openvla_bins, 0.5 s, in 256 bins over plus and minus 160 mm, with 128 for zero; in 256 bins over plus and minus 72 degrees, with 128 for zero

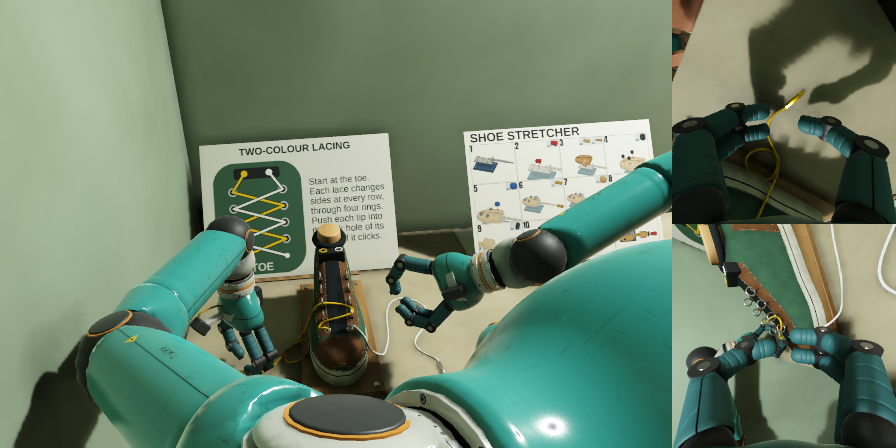R 95 120 861, -76 32 56, 48 86 16, 13, tips 0 -16 130, 12 14 131, -12 14 131. L -148 234 902, 5 90 43, -67 -29 68, 27, tips 0 23 129, 12 -22 131, -12 -22 131. Base. Camera 613, -5 -90 -44

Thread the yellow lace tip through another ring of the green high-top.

128 128 128 128 128 128 26 128 128 128 128 128 128 128 128 128 126 140 133 129 146 137 67 128 128 128 128 128 128 128 128 128 128 128 128
